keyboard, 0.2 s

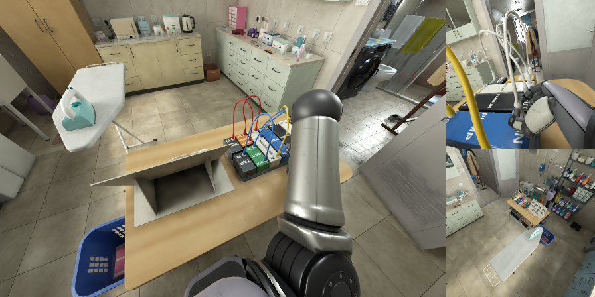R 324 526 484, -20 46 86, 97 -3 24, 3, tips 15 27 91, 15 48 92, 5 38 53, -8 37 46. Base. Head -28 48. Camera 1384, 0 74 67, 100 0 0

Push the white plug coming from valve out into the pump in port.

> f3 w1 l1 x3 thumb 2 10 -7 index 2 -9 -8 middle 0 0 1 ring 0 -1 1
